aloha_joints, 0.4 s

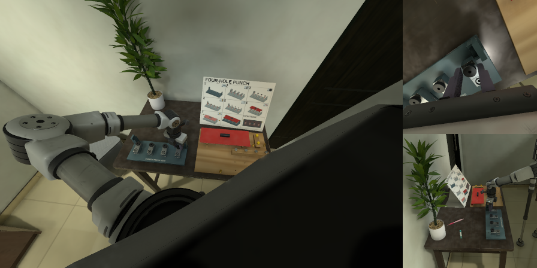R joints -37 103 118 117 90 59 157, 647 -109 59, 0 0 -100, -81 -58 0, 31. Torso joints 670. Camera 235 -35 703, 53 -28 -80, -47 -88 0
[-0.639, 1.795, 2.056, 2.037, 1.575, 1.037, 2.749, 0.28, 0.670]

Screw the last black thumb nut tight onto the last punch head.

[-0.649, 1.818, 2.033, 2.049, 1.548, 1.049, 2.320, 0.28, 0.670]
